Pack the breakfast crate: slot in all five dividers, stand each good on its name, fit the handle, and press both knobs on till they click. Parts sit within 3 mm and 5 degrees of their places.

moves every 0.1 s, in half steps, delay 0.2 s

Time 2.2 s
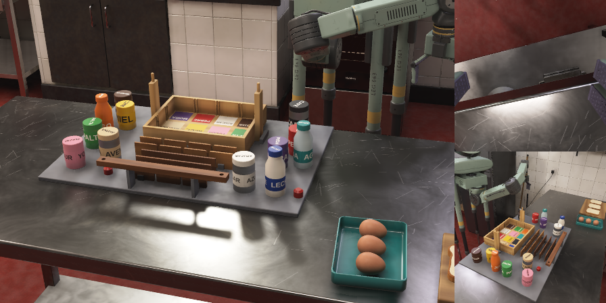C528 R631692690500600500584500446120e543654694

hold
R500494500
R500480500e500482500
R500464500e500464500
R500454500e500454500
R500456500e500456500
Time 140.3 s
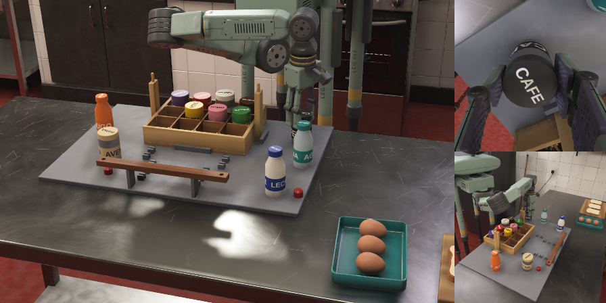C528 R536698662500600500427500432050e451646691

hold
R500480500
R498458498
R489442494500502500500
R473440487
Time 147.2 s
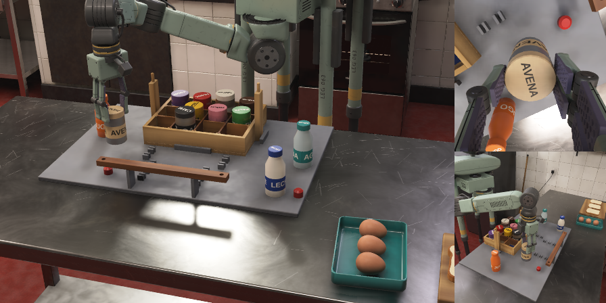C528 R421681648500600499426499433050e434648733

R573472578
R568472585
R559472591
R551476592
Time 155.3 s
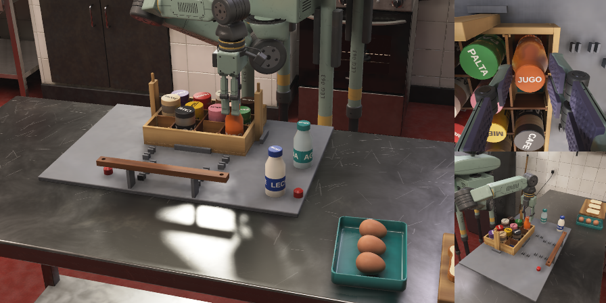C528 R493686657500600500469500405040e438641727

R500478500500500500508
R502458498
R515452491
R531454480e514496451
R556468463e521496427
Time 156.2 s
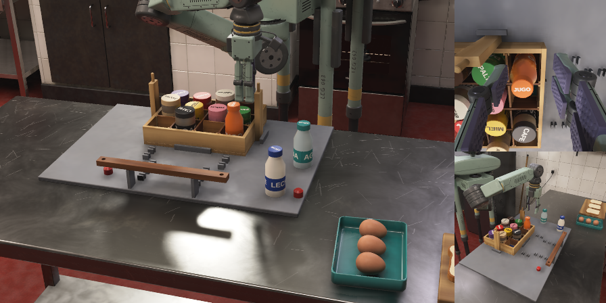C528 R504674650500600500469500405048e444638713

R587504444e554512407
R582514447e555512419
R568522457
R546526471
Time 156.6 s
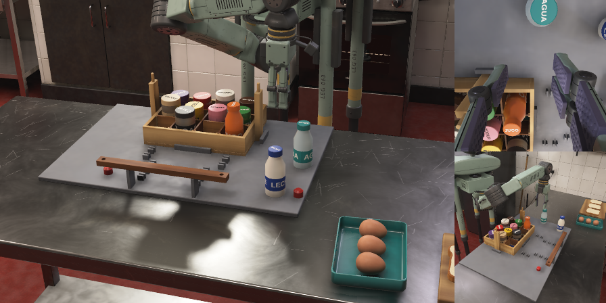C528 R524674638500600501469501405048e456638692

R523526484
R505518495
R500506500
hold
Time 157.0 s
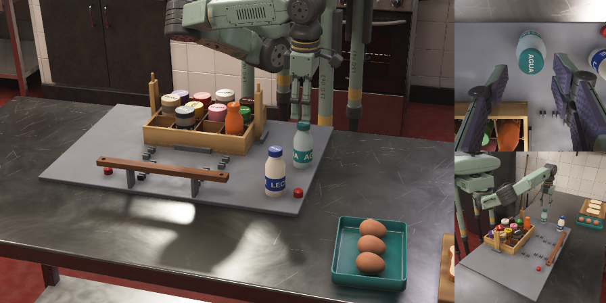C528 R534679632499600501469500405048e463639683

hold
R500526500
R500548500500500500476
R500542500
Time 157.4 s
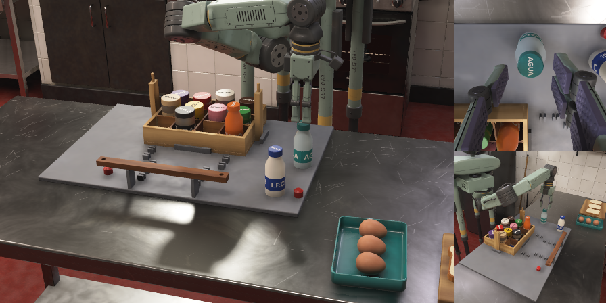C528 R534680632500600500469500405048e463640683

R500522500
hold
hold
hold
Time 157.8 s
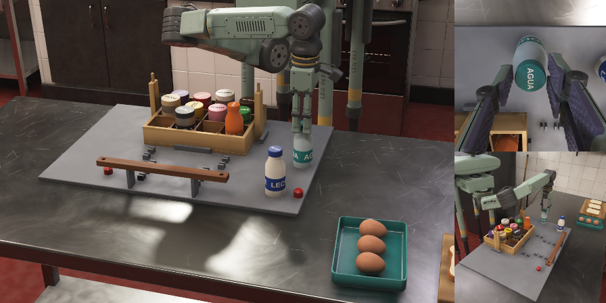C528 R535687632500600500469500405033e462643682

R500480500
R498458500
R489442504500500500490
R473440509
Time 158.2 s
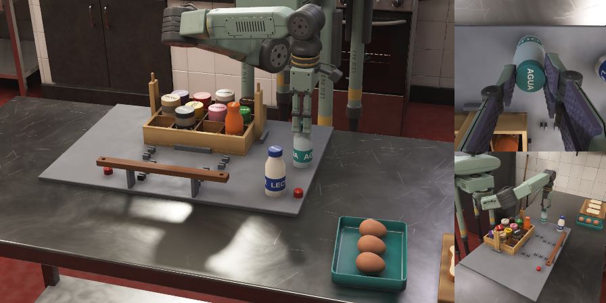C528 R534686632500600500469500405030e462642682

R444450514
R416462517
R400474518
R398482518
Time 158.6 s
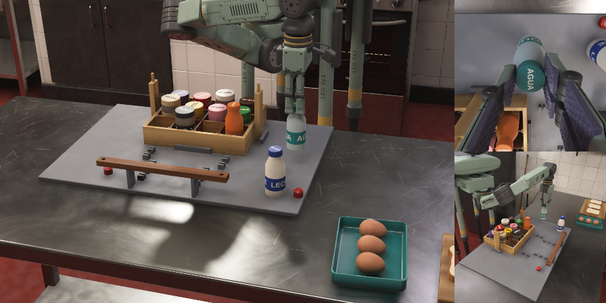C528 R528674633500600500469500405029e460639687

R400486520
R400486522
R399486528
R401486536
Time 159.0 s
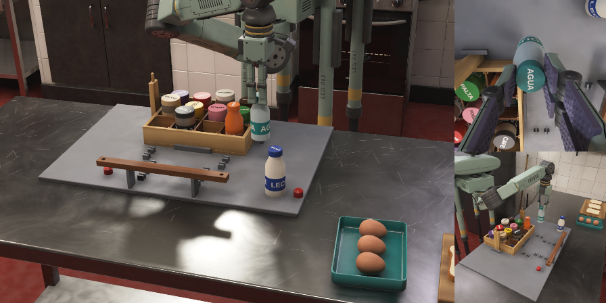C528 R506670637500600500469500405029e449641699

R409486549e471492587
R424486562e477484596
R447492577
R468504583e481502589
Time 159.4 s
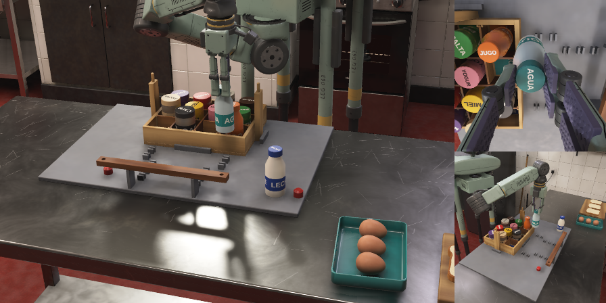C528 R485667645500600500469500405029e440643714

R489526561e491494577
R502546536e493504550
R507566515
R503574504
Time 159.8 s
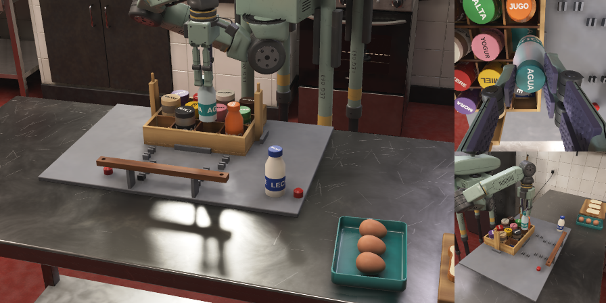C528 R476668661500600499469499405029e436643734

R500560500
R500536500
R500518500
R500510500500500500511
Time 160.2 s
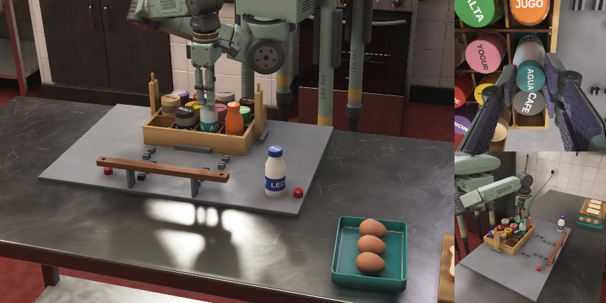C528 R477683662500600500469500405029e434648737

hold
hold
hold
hold
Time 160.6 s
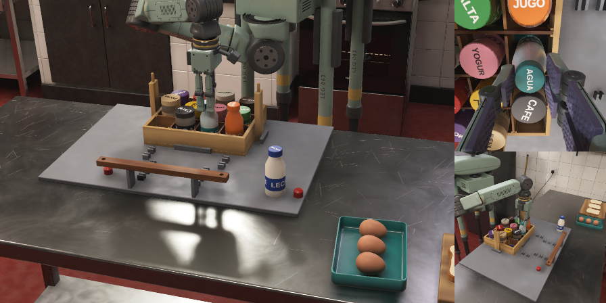C528 R477686662500600500469500405037e433650737

hold
R500478500500500500508
R502456500
R508444490
R516446475
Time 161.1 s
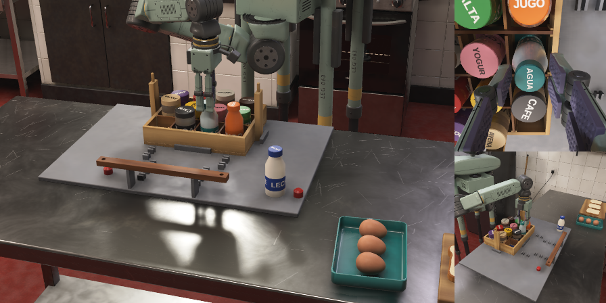C528 R477684662500600500469500405041e433649737

R529462448
R545478423
R555492409
R556500405
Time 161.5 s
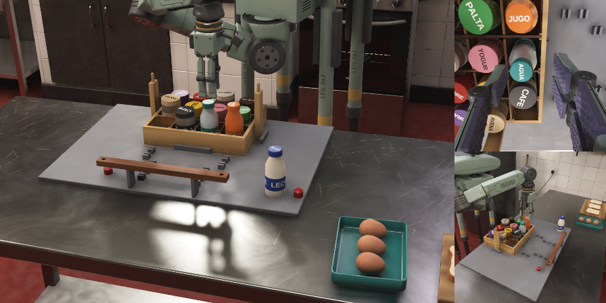C528 R481673657500600500469500405048e437642729

R554504407
R554504407
R556504407
R556504407
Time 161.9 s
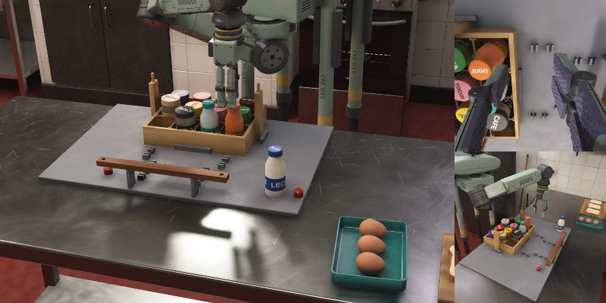C528 R493672637500600501469501405048e446638708

R556506407
R556508405
R551516412
R543524423
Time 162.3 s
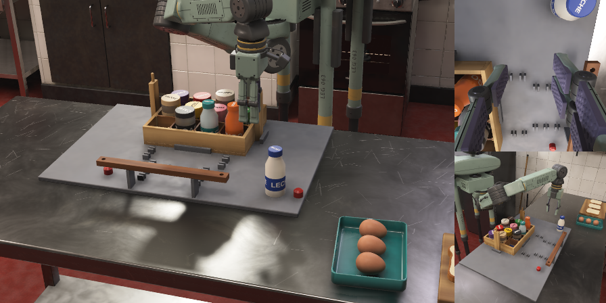C528 R505673617500600501469501405048e459637689

R529530448
R515530473
R503520491
R500508498
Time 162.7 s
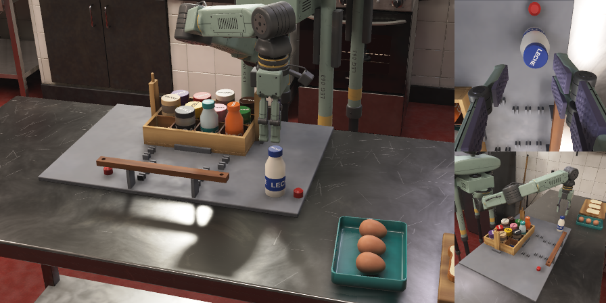C528 R515677601500600501469501405048e471640676

hold
hold
R500526500
R500548500500500500476
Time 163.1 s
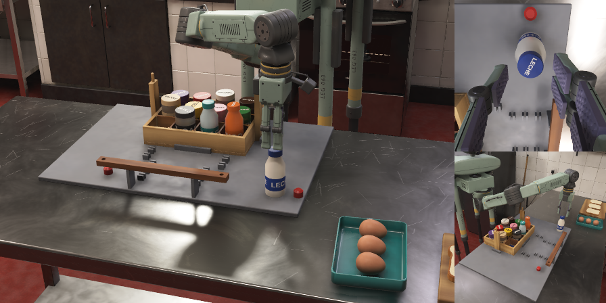C528 R516680600500600500469500405048e471641675

R498542500
R500520498
R500506500
hold
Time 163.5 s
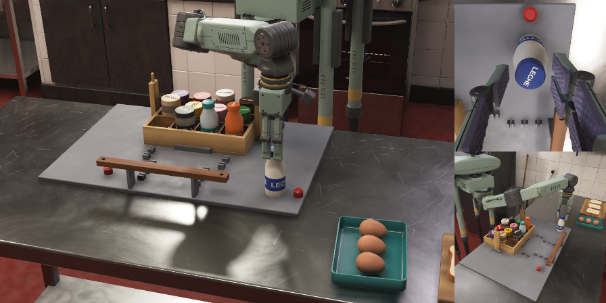C528 R515687600500600500469500405043e469644675

hold
hold
hold
R500478500500500500490
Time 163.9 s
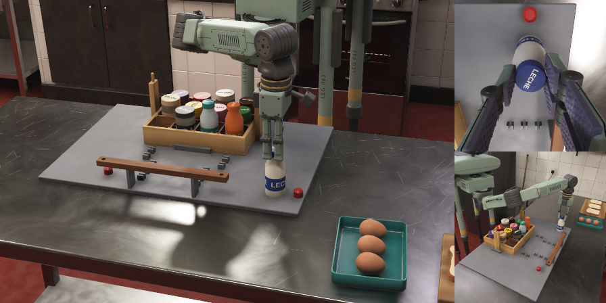C528 R515687600500600500469500405030e469645675

R498454502
R490438512
R476440527
R454452549
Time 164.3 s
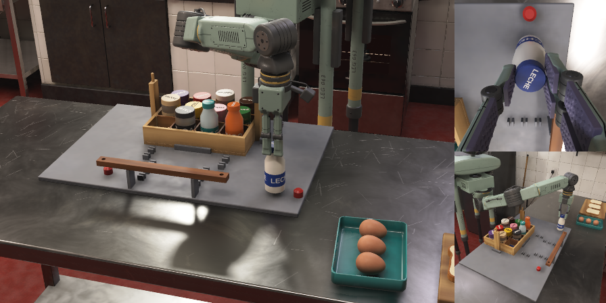C528 R515683600500600500469500405030e470643675

R435464569
R427472578
R423476583
R425478581
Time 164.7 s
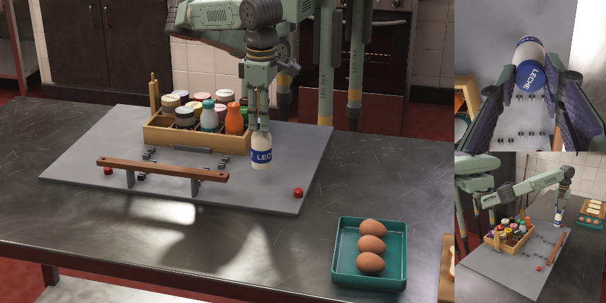C528 R506673609500600499469499405030e463638685

R425476581e450492586
R425476581e457494587
R423476581e461500588
R423478581e465506586
